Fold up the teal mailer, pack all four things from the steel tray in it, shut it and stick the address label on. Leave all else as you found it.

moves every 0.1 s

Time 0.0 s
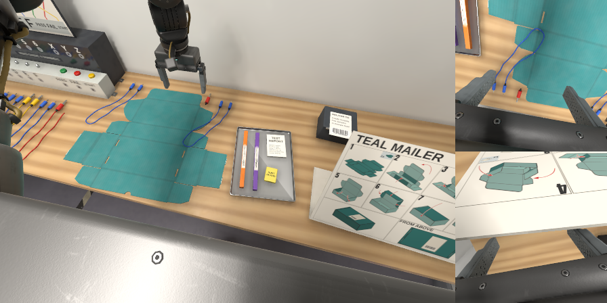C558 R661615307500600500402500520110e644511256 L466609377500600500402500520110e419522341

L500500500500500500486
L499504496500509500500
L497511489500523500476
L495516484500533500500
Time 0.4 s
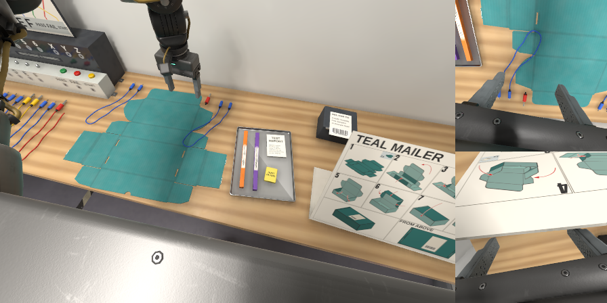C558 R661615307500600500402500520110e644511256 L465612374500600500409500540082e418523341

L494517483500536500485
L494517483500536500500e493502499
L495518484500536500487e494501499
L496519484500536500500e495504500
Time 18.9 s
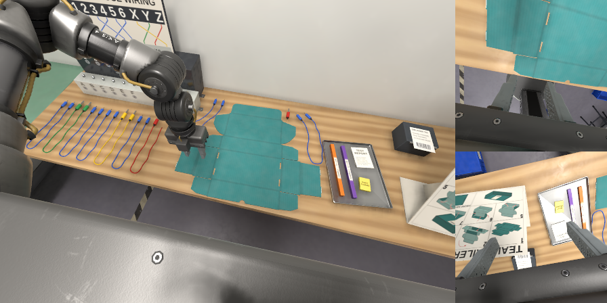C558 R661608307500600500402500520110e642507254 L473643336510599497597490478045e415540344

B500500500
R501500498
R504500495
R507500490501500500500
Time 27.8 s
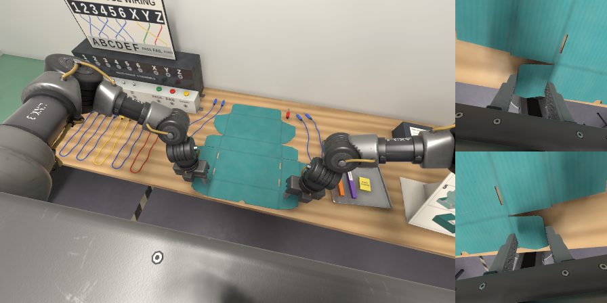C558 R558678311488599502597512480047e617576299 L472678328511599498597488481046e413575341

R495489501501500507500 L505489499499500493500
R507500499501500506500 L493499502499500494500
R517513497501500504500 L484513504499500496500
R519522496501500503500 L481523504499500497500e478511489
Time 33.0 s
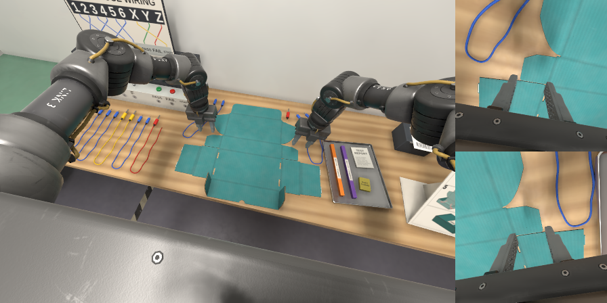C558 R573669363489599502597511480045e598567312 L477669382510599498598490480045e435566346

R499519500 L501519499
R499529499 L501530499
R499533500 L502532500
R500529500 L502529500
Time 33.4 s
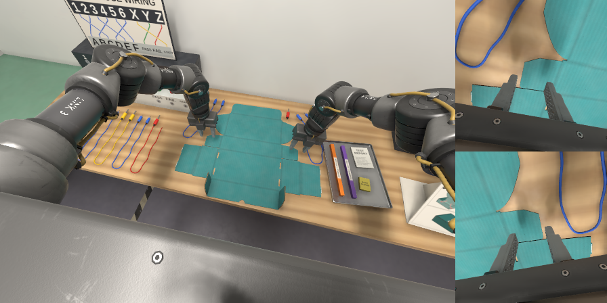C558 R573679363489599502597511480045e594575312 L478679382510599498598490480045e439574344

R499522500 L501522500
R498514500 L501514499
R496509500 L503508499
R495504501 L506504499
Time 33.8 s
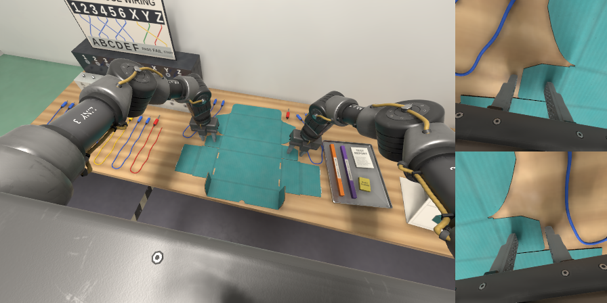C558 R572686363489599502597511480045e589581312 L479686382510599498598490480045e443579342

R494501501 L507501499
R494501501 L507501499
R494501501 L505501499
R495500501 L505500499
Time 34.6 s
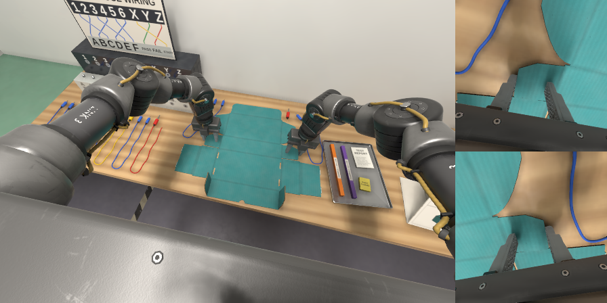C558 R570684364491600502598509480046e588579312 L480685382509600498598491481046e444578342

R490483501501500503500 L510482497499500497500
R487481502501500505500 L512482497499500495500
R484481503501499507500 L515481497498501492500
R489486502501499508500e513489498 L511486498498501492500
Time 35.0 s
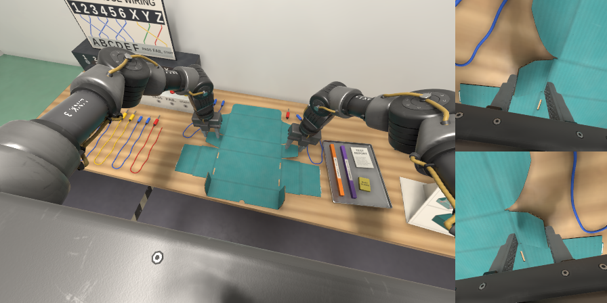C558 R568677365487599503597513480046e593574313 L483677382513599498597487481046e440573345

R500495500501499507500 L499495500499500494500
R512507498501500505500 L488508502499500495500
R519519497501500503500 L481519504
R516524497501500503500 L484523503499500497500
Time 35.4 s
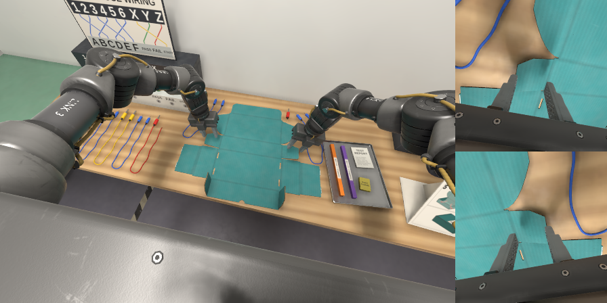C558 R571679364481598504596520481045e598575310 L480679382519598496596480481045e434574344

R507522497501500504500 L492522501499500496500
R498514500501500506500 L502514499499500494500
R490505502501500507500 L511506498499500493500
R487494503502500508500 L513494498499500492500
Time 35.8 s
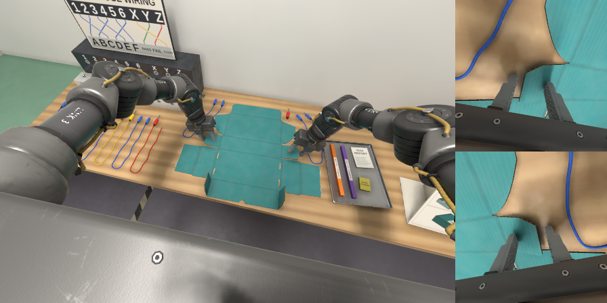C558 R571685364473596505594527481045e597581309 L479685382526596494594473481045e434580342

R489485502502500510500 L512484498498500490500
R490476503502500510500 L510476499498500490500e480486503
R483472503502500509500 L517472496499500491500
R475475504501500507500 L524475494499500493500
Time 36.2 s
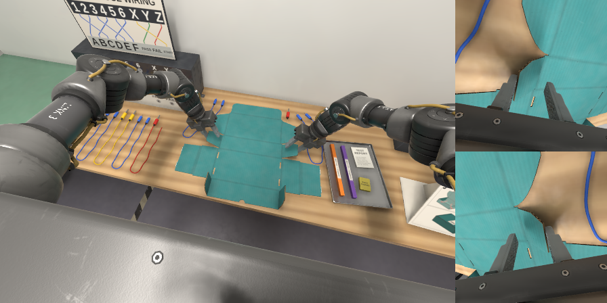C558 R567678364462592508591538482045e604577307 L483678381537592492591462482045e427576343

R468480505 L531481493
R465490506500500501500 L534490494
R466499507 L535499494
R469507506 L532507494
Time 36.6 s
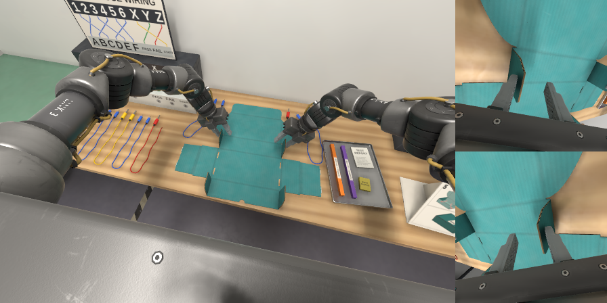C558 R552671367459591508589542482045e599576310 L498672378541591492589458482045e433575344

R472513505 L528513494
R477517504 L522516495
R483517503 L516518496
R490517502 L510517498
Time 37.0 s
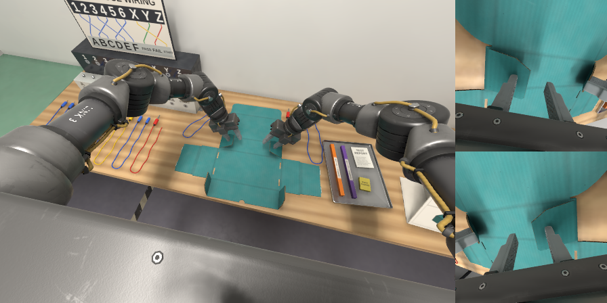C558 R543678369458591508589542482045e588581312 L508678376542591492589458482045e443580342

R495515501 L506515499
R498511500 L503510500
R499504500 L501504500
R500491500 L500491500
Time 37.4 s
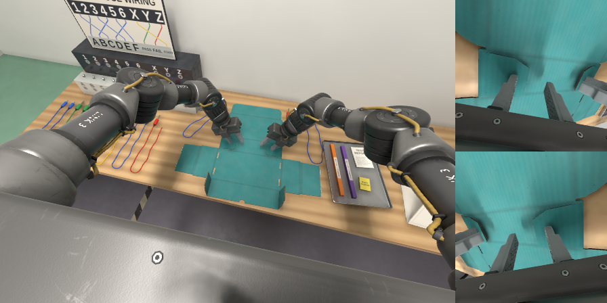C558 R541682370459591508589542482045e585584312 L509682376541591492589458482045e447583341

R501474500 L499475500
R506460494500500498500 L492460496500500502500
R513455479499500494500 L481455486501500506500
R524463467498500491500e541465494 L466463478502500509500
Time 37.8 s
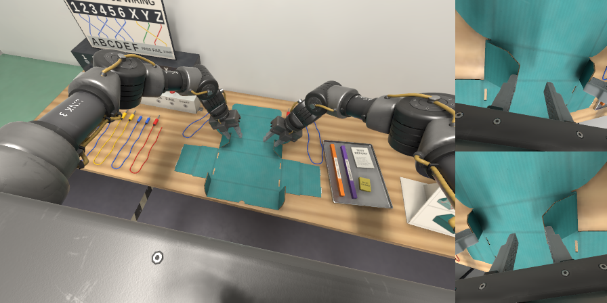C558 R544668366462592508590539482045e596574311 L506668373538592493590461482045e437572344

R537480460498500491500e542474487 L451480477502500510500e456473503
R546496458497500491500 L440495479501500510500e457481499
R551502459497500490500 L437502481501500510500
R552505462497499491500 L438505483501500509500
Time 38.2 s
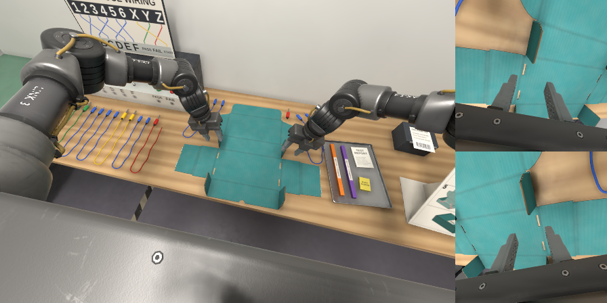C558 R561663349475597506595526481045e613566305 L483663365525597496595475481045e419564345

R554508464498500491500 L436508486501500509500
R554511466498500492500 L437511490501500508500
R556514469498500492500 L437513492501500508500
R545512477498500494500e519498483 L450512495501501507500e477498492
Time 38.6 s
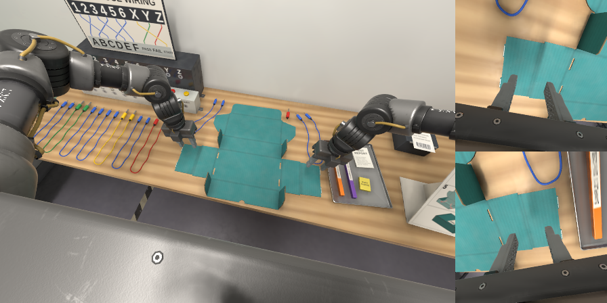C558 R581666337485599503597515481045e627565295 L460667361515599498597485481045e403563340

R522506489 L476506498
L494502501500500501500
L500501500
L500500500
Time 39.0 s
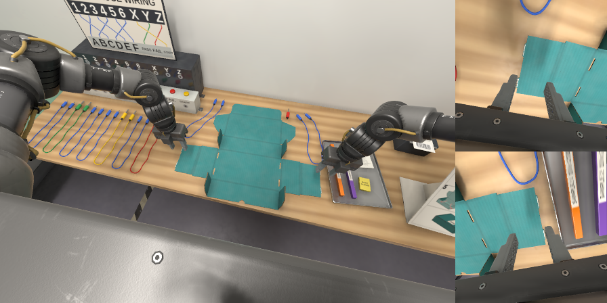C558 R589669332489599502597511480045e629564293 L451669360510599498597489480045e400562339

hold
hold
R500499499 L500498499
hold
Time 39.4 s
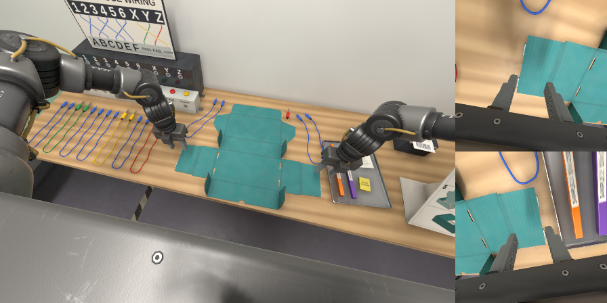C558 R589669332489599502597511480045e629564293 L451669360510599498597490480045e400562339

hold
hold
R499513500 L500514500
R499526500 L500527500
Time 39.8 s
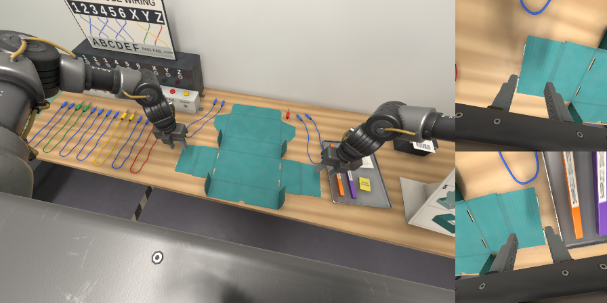C558 R589671332489599502597511480045e629565293 L451671360510599498597489480045e400563340

R498533500 L500533500
R498531501 L501532501
R498525500 L501526500
R498518499 L501518499
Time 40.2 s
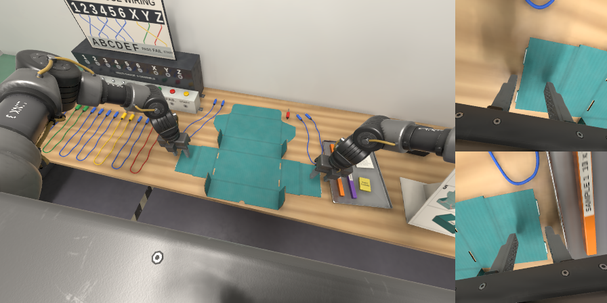C558 R588683332489599502597511480045e625574294 L451684360510599498597490480045e404572339

R497510500 L503510499
R496506500 L504506499
R494502502 L506502498
R494501501 L506501498
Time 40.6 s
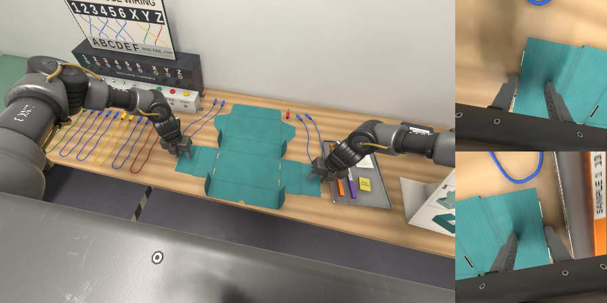C558 R587686332489599502597511480045e623576295 L452686360510599498597490480045e406575339

R494500501 L505501499
R494500501 L505500499
R495498501 L505498499
R495495501 L505495499
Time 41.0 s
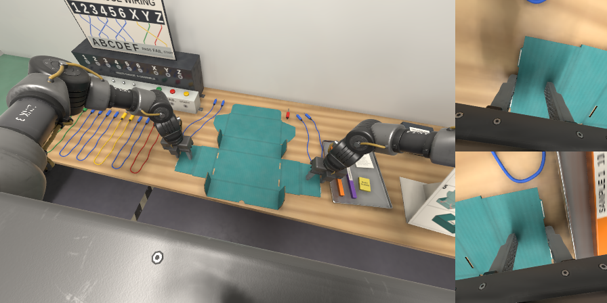C558 R586686332491600502598510480046e622576295 L453686359509600498598491481046e407575339

R494490502 L506490499
R493485502 L507485499
R491481502 L510481499499500497500
R488479502501500504500 L512479498499500496500e496485502
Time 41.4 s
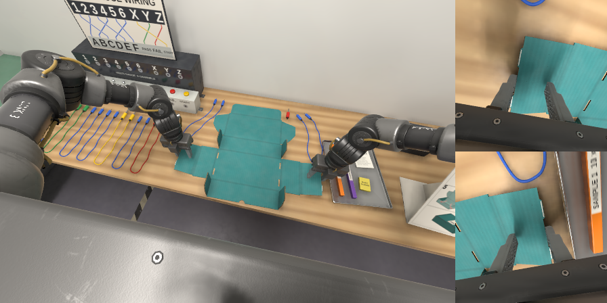C558 R586681333491600502598509480046e624573295 L454681359509600498598491481046e406571340

R484479503501499506500 L515479497499500494500
R482479504502499509500 L518479497498500492500
R482483504502500511500 L518483497498501489500
R486488503502500513500e512496490 L514488498498501487500
